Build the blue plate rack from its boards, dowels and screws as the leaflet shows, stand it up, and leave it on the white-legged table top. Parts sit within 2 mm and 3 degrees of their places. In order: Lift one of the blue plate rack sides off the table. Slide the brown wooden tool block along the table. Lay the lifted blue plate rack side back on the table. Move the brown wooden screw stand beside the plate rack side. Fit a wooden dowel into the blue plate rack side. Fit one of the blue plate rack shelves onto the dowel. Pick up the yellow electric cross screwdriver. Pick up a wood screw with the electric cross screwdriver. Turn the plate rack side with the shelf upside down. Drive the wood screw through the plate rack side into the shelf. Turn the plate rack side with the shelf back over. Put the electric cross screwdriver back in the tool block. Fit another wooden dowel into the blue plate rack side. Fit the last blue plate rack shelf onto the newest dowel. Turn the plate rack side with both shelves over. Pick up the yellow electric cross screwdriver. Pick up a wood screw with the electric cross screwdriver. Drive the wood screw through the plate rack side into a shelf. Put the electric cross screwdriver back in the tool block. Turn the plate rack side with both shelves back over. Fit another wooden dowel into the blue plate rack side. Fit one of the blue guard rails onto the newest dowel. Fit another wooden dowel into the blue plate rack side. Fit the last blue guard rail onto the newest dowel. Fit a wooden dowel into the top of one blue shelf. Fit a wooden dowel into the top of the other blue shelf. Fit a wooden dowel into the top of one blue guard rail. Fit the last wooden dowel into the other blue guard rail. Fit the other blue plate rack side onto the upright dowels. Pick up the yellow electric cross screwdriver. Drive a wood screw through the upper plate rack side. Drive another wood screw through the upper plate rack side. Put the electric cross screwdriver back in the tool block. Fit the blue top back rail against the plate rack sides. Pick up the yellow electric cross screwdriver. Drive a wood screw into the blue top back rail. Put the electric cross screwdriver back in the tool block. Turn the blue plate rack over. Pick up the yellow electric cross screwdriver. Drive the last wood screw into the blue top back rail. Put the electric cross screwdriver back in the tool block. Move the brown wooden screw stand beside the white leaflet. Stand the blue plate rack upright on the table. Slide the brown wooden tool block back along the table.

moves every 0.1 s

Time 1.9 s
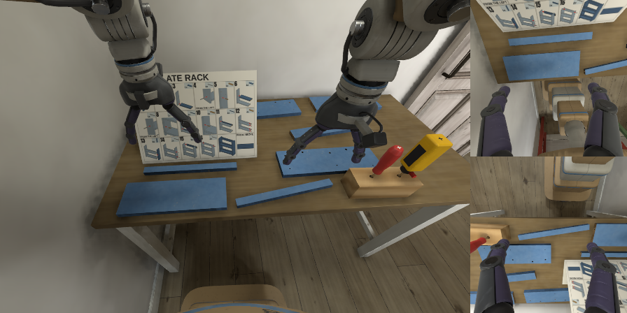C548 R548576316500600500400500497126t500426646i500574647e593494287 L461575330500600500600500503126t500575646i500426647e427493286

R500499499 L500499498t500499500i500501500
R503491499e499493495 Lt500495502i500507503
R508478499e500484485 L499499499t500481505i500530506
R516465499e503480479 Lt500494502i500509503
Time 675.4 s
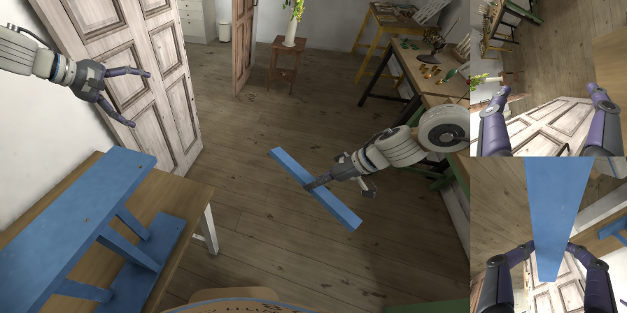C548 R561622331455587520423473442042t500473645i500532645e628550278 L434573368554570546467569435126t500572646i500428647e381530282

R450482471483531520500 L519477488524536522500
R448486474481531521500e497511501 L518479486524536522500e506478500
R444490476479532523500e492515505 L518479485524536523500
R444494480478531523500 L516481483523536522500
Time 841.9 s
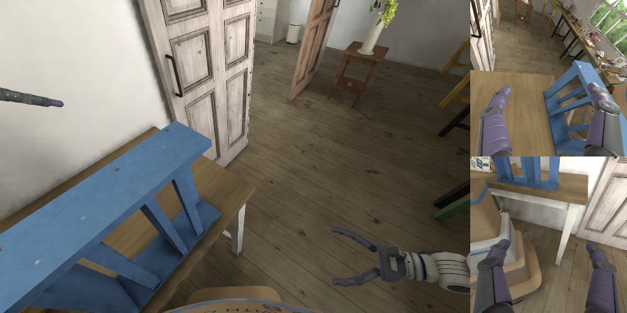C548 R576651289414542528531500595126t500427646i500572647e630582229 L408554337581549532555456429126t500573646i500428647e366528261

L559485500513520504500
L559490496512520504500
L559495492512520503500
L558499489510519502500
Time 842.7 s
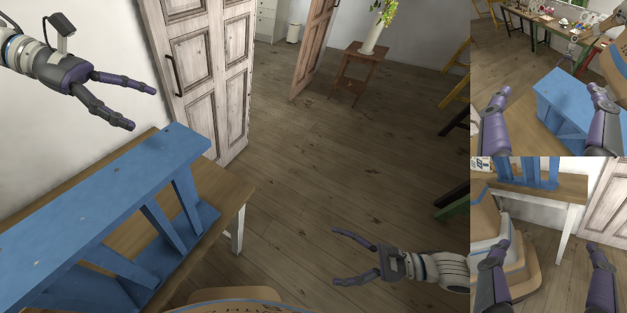C548 R576651289414542528531500595126t500427646i500572647e630582228 L459552328585552497504487401126t500573646i500428647e377528277

L549508468507520498500
L546509467507519497500
L539508470506517497500
L530506474504513497500
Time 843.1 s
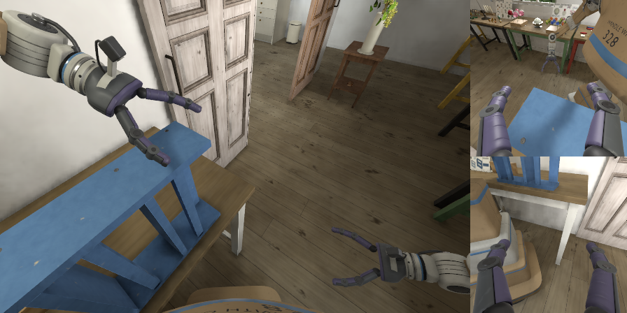C548 R575651289414542528531500595126t500427646i500572647e630582228 L477556316584551480479497402126t500573646i500428647e384531285

L516503483502508498500
hold
hold
hold
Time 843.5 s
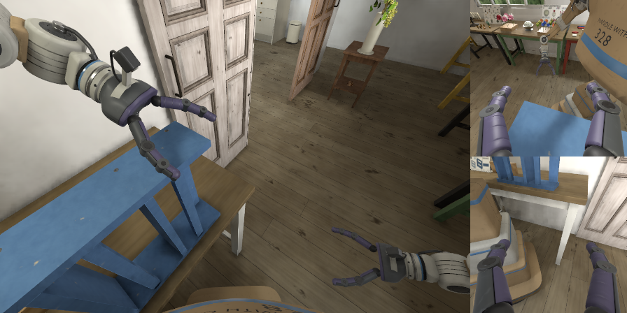C548 R575651289414542528531500595126t500427646i500572647e630582228 L483557310582550473469500405126t500573646i500428647e386532287

hold
hold
L499499499
L498500499
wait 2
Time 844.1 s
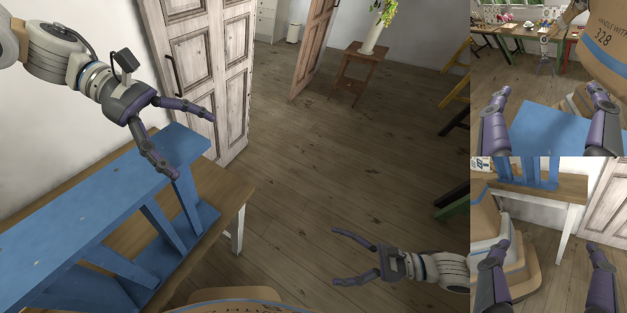C548 R575651289414542528531500595126t500427646i500572647e630582228 L483557310582550473469500405126t500573646i500428647e386532287

hold
B501499502
B501499507
B501498515
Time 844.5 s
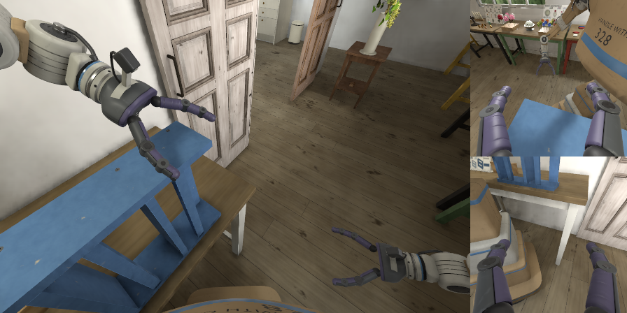C548 R575651289414542528531500595126t500427646i500572647e629582228 L483557310582550473469500405126t500573646i500428647e386532287

B501497524
B501495532
B501494540
B502494547
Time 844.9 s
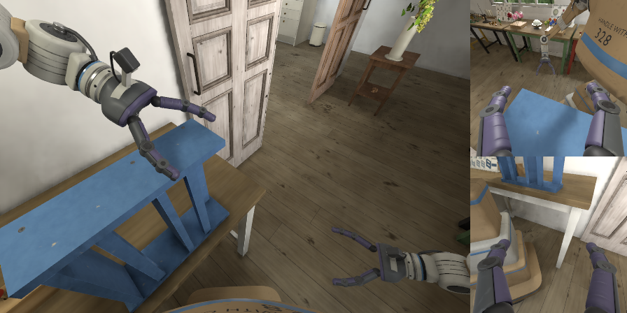C548 R575651289414542528531500595126t500427646i500572647e630582228 L483557310582550473469500405126t500573646i500428647e386532287

B503493554
B503492559
B503491565
B503490569
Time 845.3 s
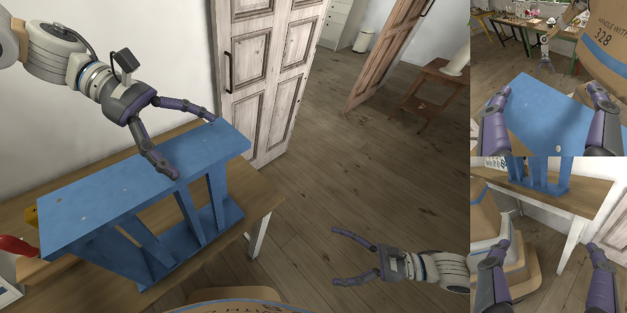C548 R575651289414542528531500595126t500427646i500572647e629582225 L483557310582550473469500405126t500573646i500428647e387532290

B503490575
B504490578
B504489581
B504488582
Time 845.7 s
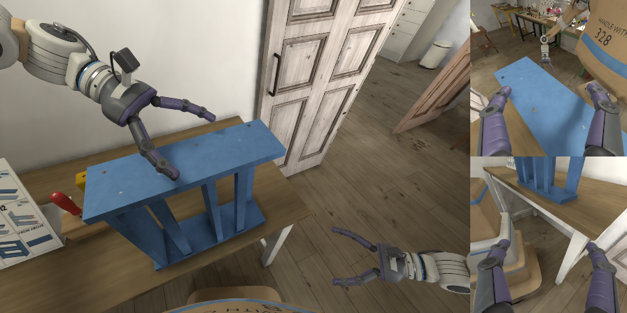C548 R575651289414542528531500595126t500427646i500572647e629582224 L483557310582550473469500405126t500573646i500428647e387532290

B504489582
B504489583
B504489582
L499499499 B504489579
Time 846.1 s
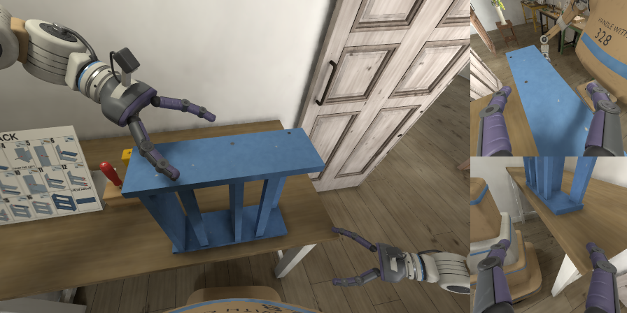C548 R575651289414542528531500595126t500427646i500572647e630582229 L483557310582550473469500405126t500573646i500428647e386532287

B504489577
B504490576
B503491571
B503491566
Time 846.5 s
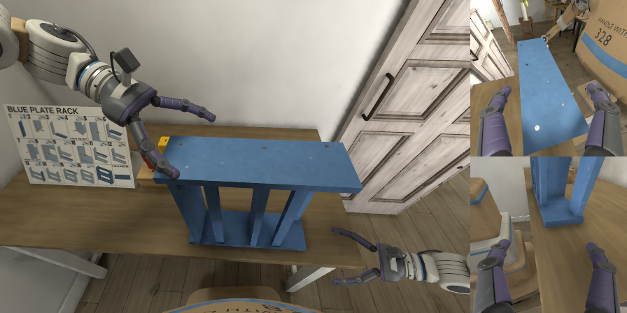C548 R575651289414542528531500595126t500427646i500572647e629582228 L483557311582550473469500405126t500573646i500428647e386532286

B503491561
B502492555
B502494548
B502495541
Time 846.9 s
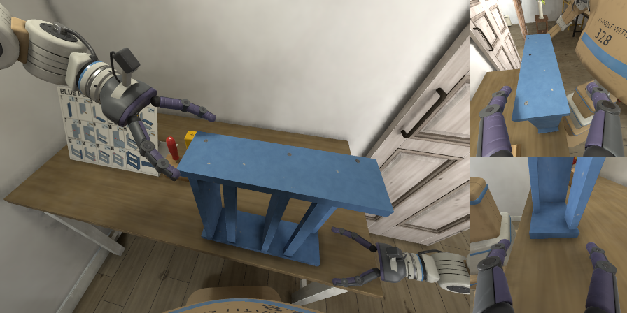C548 R575651289414542528531500595126t500427646i500572647e629582227 L483557310582550473469500405126t500573646i500428647e386532288

B501495532
B501496525
B501498516
B500499508
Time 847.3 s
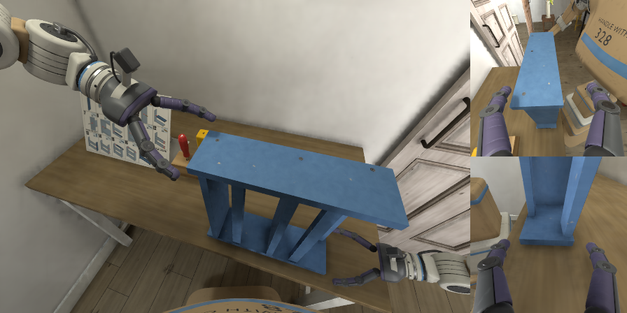C548 R575651289414542528531500595126t500427646i500572647e629582228 L483557310582550473469500405126t500573646i500428647e386532287

hold
hold
hold
hold
R512493496 L524506498
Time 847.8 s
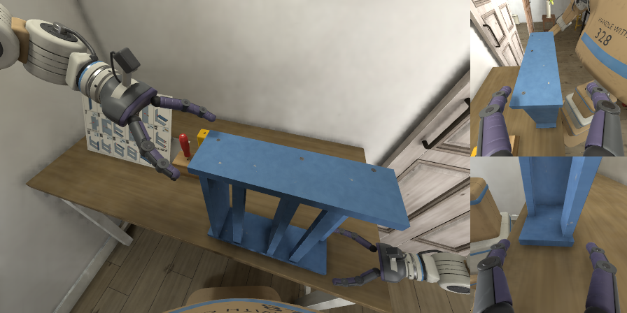C548 R575651289414542528531500595126t500427646i500572647e630582228 L483557311582550473469500405126t500573646i500428647e386532287

R526488492 L549513497
R538489491 L559515496
R542491494 L554514496500499500500
R530499499 L533509497
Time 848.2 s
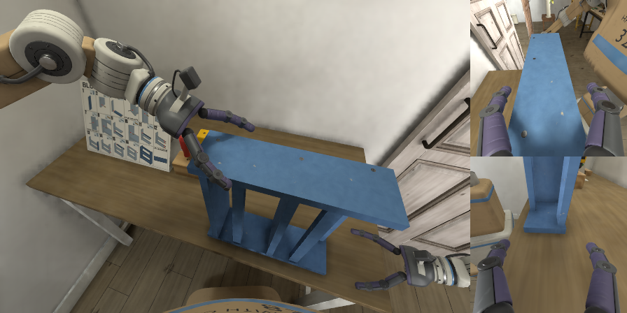C548 R590647286414542528531500595126t500427646i500572647e634575230 L505564309582550472469499405126t500573646i500428647e400536296

R510508504 L511502498
R480508504500499500500
R459505502
R457502499
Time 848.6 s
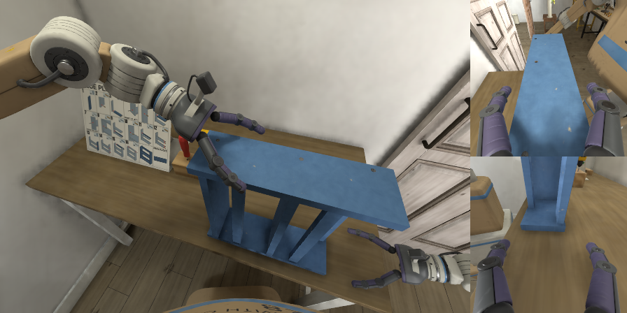C548 R585651288413542527530500595126t500427646i500572647e632579232 L508565309582550473469500405126t500573646i500428647e402537297

R467500498
R482499499
R493498500
hold
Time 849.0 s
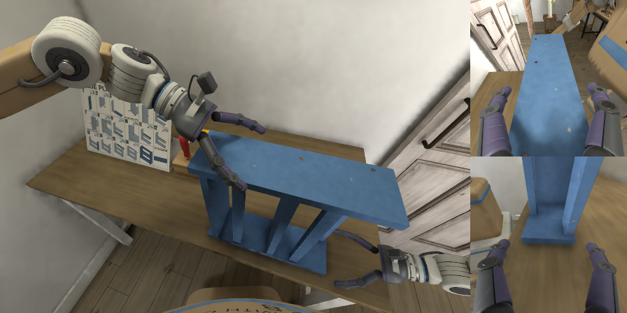C548 R576651288414542527530500595126t500427646i500572647e630582228 L509565309582550473469500405126t500573646i500428647e403537297

hold
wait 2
L498499498
R498499498 L497499498
hold
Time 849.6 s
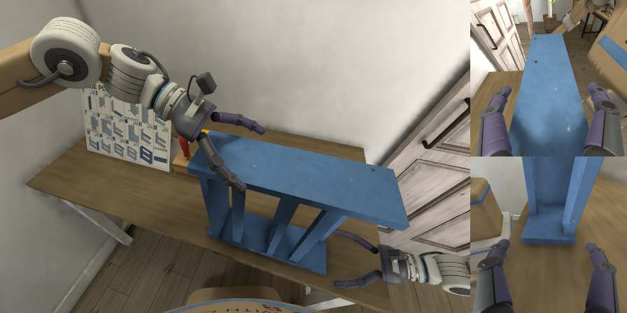C548 R576651288414542527530500595126t500427646i500572647e630582228 L508565309582550473469500405126t500573646i500428647e402537297

hold
hold
R491502502 L507503497
R484505505 L515507495e512503504
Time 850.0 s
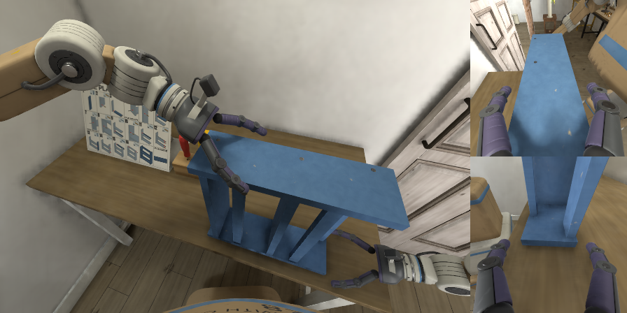C548 R573652289413542527530500595126t500427646i500572647e629583228 L511566309582550473469500405126t500573646i500428647e403538297

R483506506500501499500 L517508494e513504505
R485505504 L514507495e511503504
R486504503 L511506495
R488503503500500500500 L509505495
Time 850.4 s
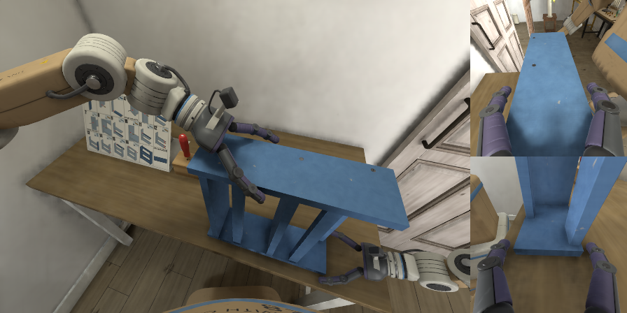C548 R567655291414542528531500595126t500427646i500572647e626587229 L517570307582550473469500405126t500573646i500428647e408539299

R493501501 L505503496
L501500498
R499499499
hold
Rt500506500i500496500 Lt500494500i500505500
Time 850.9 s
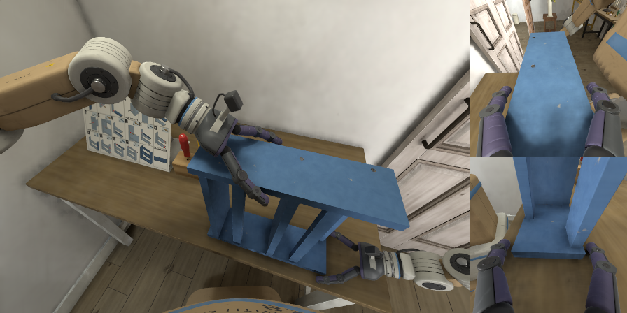C548 R566655291414543528531500595126t500427646i500572647e625588229 L518570306582550473469500405126t500572646i500428647e409540299

hold
Rt500505500i500496500 Lt500495500i500505500
Rt500503500i500496499 Lt500497500i500505500
Rt500503500 Lt500497500i500505500
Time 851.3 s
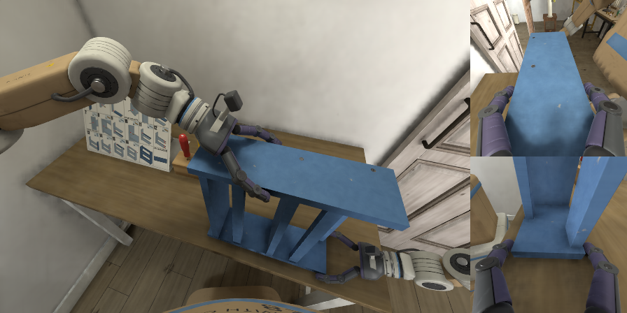C548 R566655291414543528531500595114t500434646i500566647e625588229 L518570306582550473469500405113t500565646i500436647e409540299

Ri500496500 Li500504500
Rt500502500i500495500 Lt500497500i500504500
Rt500503500i500495500 Lt500497500i500501500
Rt500503500i500495500 Lt500498500i500499500
Rt500499500i500498500 Lt500486502i500524501
Rt500515502i500474502 Lt500469501i500550496
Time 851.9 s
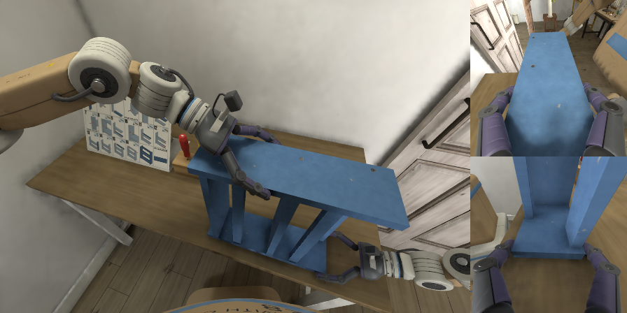C548 R566655291414543528531500595107t500437646i500561646e625588229 L518570306582550473469500405105t500561646i500440647e409540299

Rt500533501i500450496 Lt500455496i500567485
Rt500546497i500434486 Lt500455496
Rt500545496 Lt500454495i500566484
Rt500547495i500434484
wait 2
R500493499 L499494499500500499500
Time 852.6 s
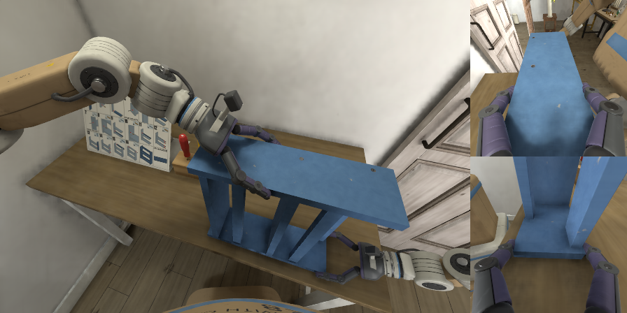C548 R566655291414543528531500595103t500440647i500559647e625588229 L518570306582550473469500405102t500560646i500441647e409540299

R501486499 L497489500500500498500
R506474498 L492483502500500497500
R511463497 L487479503500500497500
R514455496 L483476505500500497500
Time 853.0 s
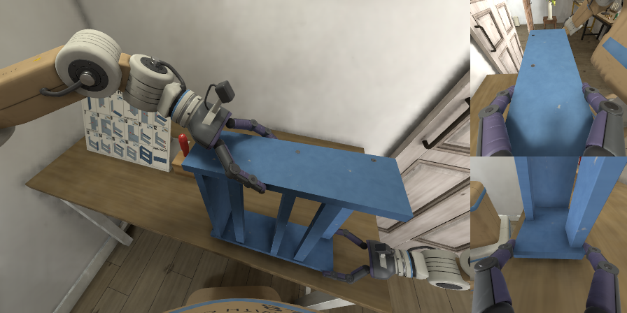C548 R569647290414544528531500595103t500440647i500559647e628582225 L515566307583548473469500405103t500560646i500441647e406539298

R517448497 L479475508500500497500
R519439497 L476477511500500497500
R521429497 L473481513
R519429497 L471488512499499498500
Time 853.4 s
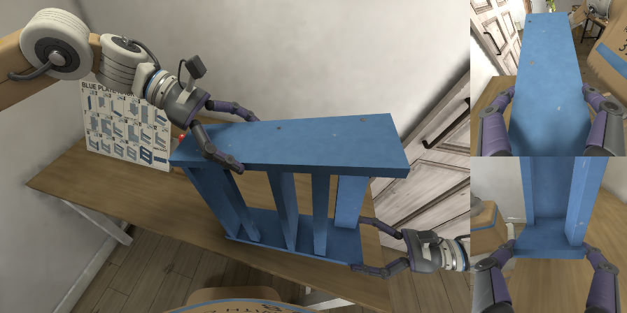C548 R578622289415544528531501595103t500440647i500559647e635568217 L505559312585545473469500405103t500560646i500441647e400536295

R515433498 L473495511499499498500
R511437499 L475503511499500498500
R509441501 L476510511
R505446502 L479518510500500499500
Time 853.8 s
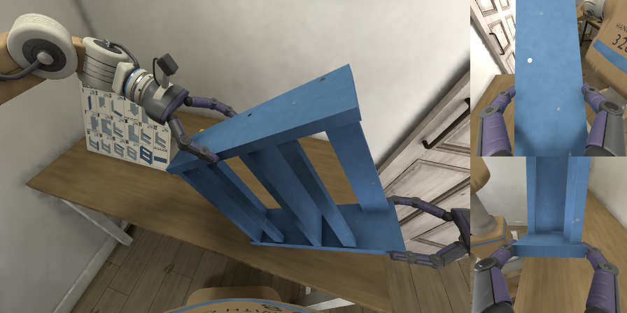C548 R584596289415544528532501595103t500440647i500559647e637562214 L495561318586542472469500405103t500560646i500441647e395537293

R502450503 L481525509499499499500
R497455504 L483532508499499499500e497511498
R494461505 L485538507499500499500e501512500
R490467506 L488544506499500499500e505517502
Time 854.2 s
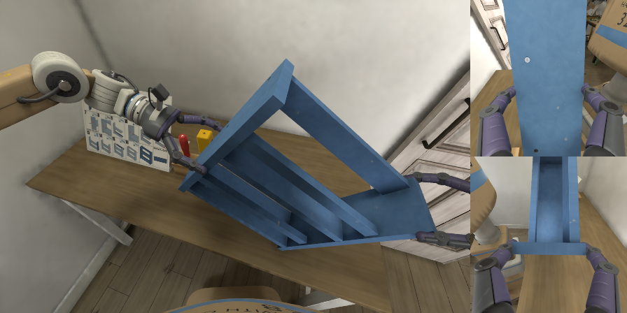C548 R584578292415544528532501595103t500440647i500559647e639560218 L488576322588539472469501405103t500560646i500441647e393543292

R487473507 L491550505499499499500e508522503
R483478509 L494557504499499499500e513524504
R481483509 L497557503e519524506
R482489508 L499551502499500500500e522522506
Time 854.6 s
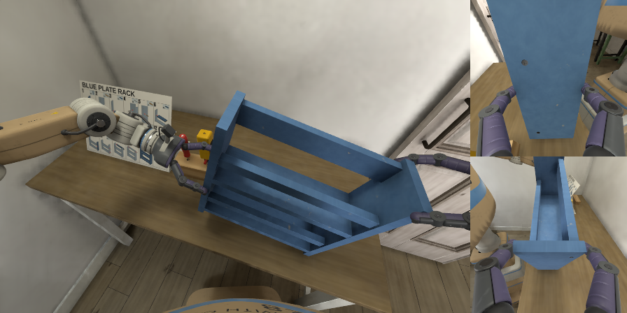C548 R577571296415545528532502595103t500440647i500560647e640558223 L486601325589536472470501405103t500560646i500441647e398554292

R486493506 L500538500499500499500e519517505
R487496504 L500532499e520515504
R489496503 L500525499499500500500e519512504
R493496501 L500514499e514507503
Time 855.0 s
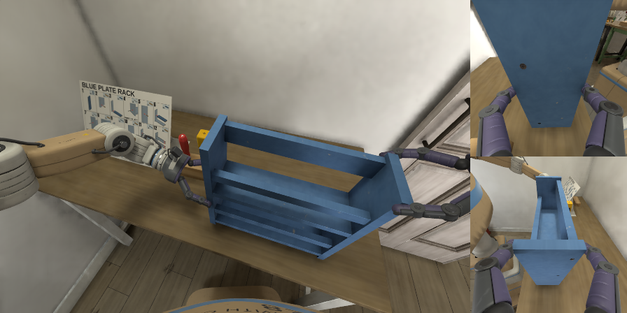C548 R571570298415544528532501595103t500440647i500560647e641557225 L487616325590534472470501405103t500560646i500441647e405562293

L499503499499500501500e507501501
Le504498502
hold
hold
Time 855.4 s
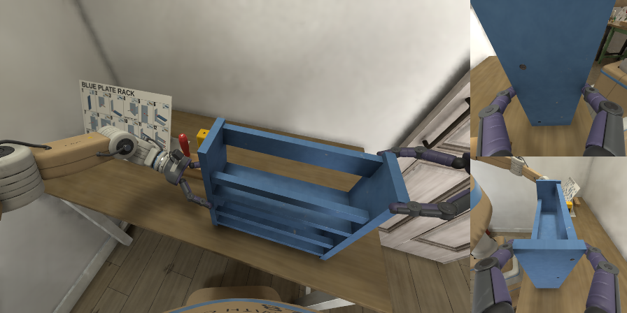C548 R571570299415544528532501595103t500440647i500560647e641557226 L487618326590534472470501405103t500560646i500441647e406563294

R500490499 L498494498
R500486499 L498491498
R500488498
hold
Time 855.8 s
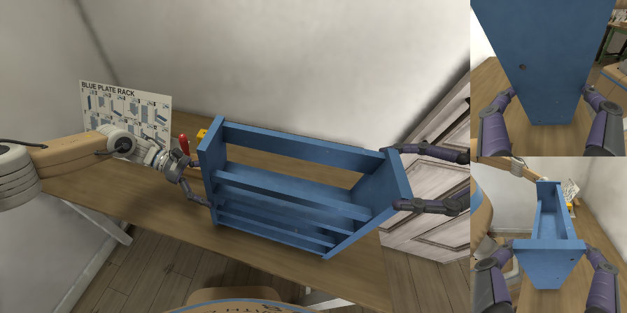C548 R571567299415544528532501595103t500440647i500560647e641557226 L488616325590534472470501405103t500560646i500441647e405562293

L497497499
hold
hold
B502505501
B505513501
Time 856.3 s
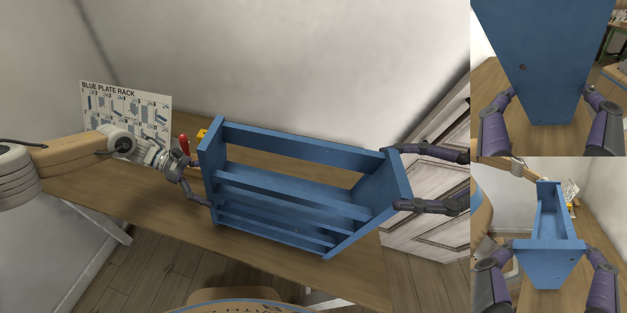C548 R571567299415544528532501595103t500440647i500560647e640557227 L487616326590534472470501405103t500560646i500441647e404562294

B507522500
B510531500
B514539500
B516546500
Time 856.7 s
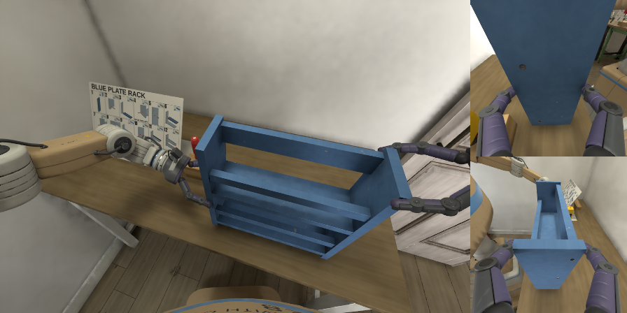C548 R570567299415544528532501595103t500440647i500560647e641557227 L487616326590534472470501405103t500560646i500441647e405562294

B519554500
B520559500
B521561500
B522564500
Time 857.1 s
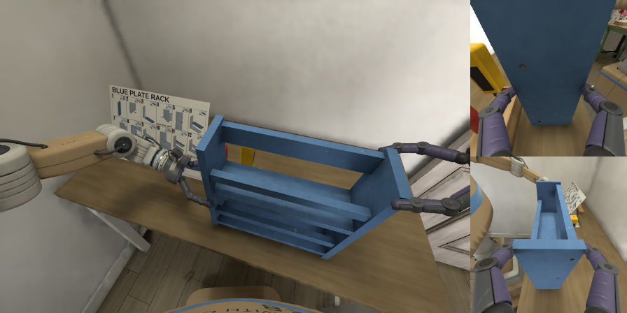C548 R570567299415544528532501595103t500440647i500560647e641557227 L487616326590534472470501405103t500560646i500441647e405562293

B523566500
B522564500
B522563500
B521559500
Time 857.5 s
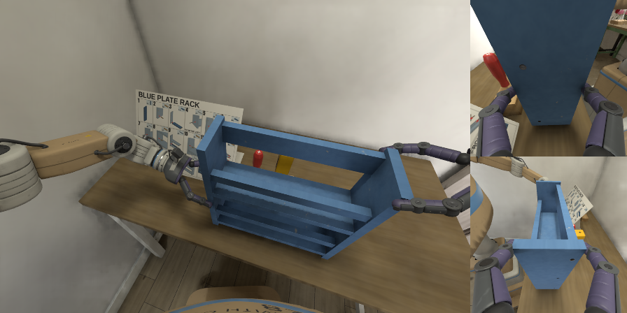C548 R571567299415544528532501595103t500440647i500560647e642557226 L488616325590534472470501405103t500560646i500441647e406562293

B519555500
B516549500
B514542500
B511533500
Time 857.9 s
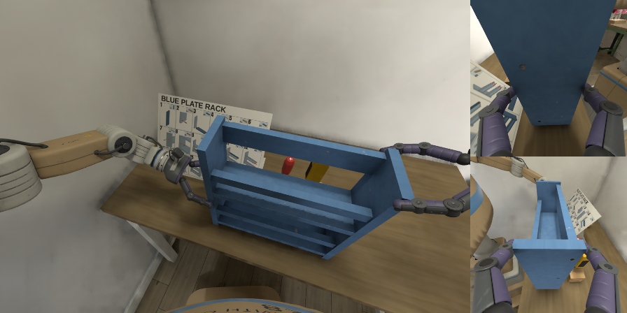C548 R571567299415544528532501595103t500440647i500560647e640557227 L488616325590534472470501405103t500560646i500441647e404562294

B508524500
B505515500
hold
hold
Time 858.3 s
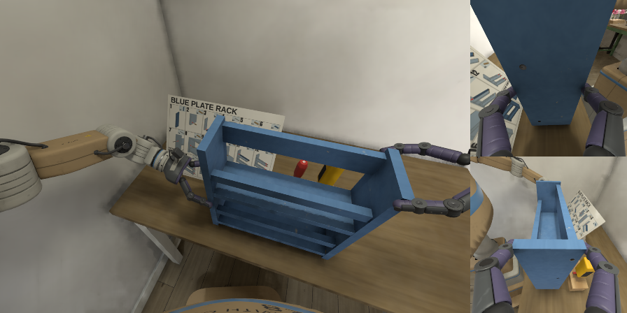C548 R571567299415544528532501595103t500440647i500560647e642557226 L488616325590534472470501405103t500560646i500441647e406562293

R503496498500500500500 L501496498500500500500
hold
R498496499
hold
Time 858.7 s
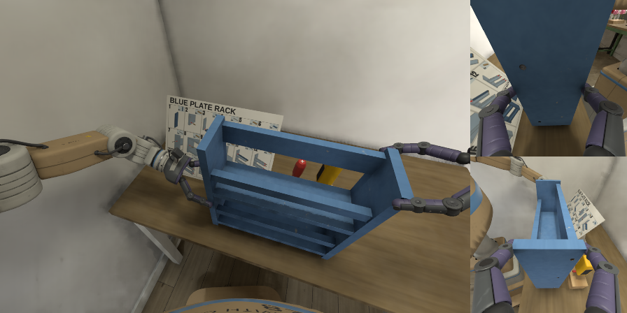C548 R571567299415545528532501595103t500440647i500560647e641556227 L487616326590533472470502405103t500560646i500441647e405562293

hold
L499496498
hold
R499498498 L498499498
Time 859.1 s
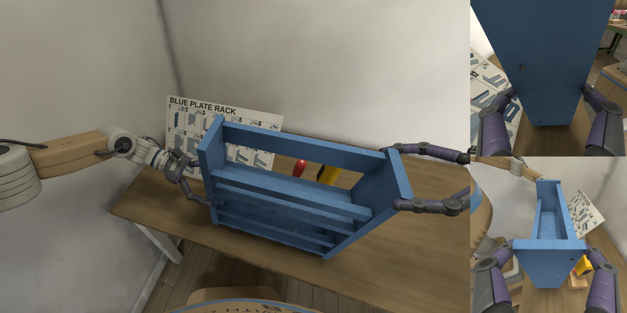C548 R571567299415544528532501595103t500440647i500560647e641556227 L487616325590533472470502405103t500560646i500441647e405562293

R499501498 L498502499
R500502498 L499504499
R500501498 L499504498
R500500498 L498503498
